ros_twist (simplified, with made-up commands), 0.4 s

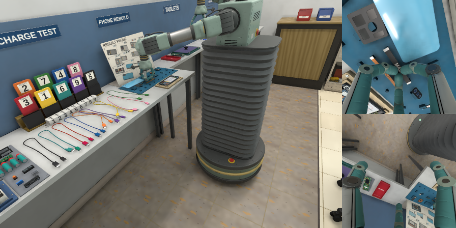R 380 -246 1081, 0 0 -100, 0 100 0, 142, tips 0 -82 147, 71 41 147, -71 41 147. L 557 262 809, 0 0 -100, 100 0 0, 7, tips 0 12 132, 9 -6 132, -9 -6 132. Base. Camera -298 1200 1310, 49 -68 -54, -84 -54 -8

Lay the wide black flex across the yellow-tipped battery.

right_twist: {linear: {x: 0.000, y: 0.000, z: 0.000}, angular: {x: 0.00, y: 0.00, z: 0.00}}
right_gripper: {position: 0.142}
right_thumb: {thumb_x: 0.000, thumb_y: 0.000, thumb_z: 0.000}
right_index: {index_x: 0.000, index_y: 0.000, index_z: 0.000}
right_middle: {middle_x: 0.000, middle_y: 0.000, middle_z: 0.000}
left_twist: {linear: {x: 0.001, y: 0.000, z: 0.017}, angular: {x: 0.00, y: 0.00, z: 0.00}}
left_gripper: {position: 0.000}
left_thumb: {thumb_x: 0.000, thumb_y: 0.000, thumb_z: 0.000}
left_index: {index_x: 0.000, index_y: 0.000, index_z: 0.000}
left_middle: {middle_x: 0.000, middle_y: 0.000, middle_z: 0.000}
cmd_vel: {linear: {x: 0.000, y: 0.000}, angular: {z: 0.000}}
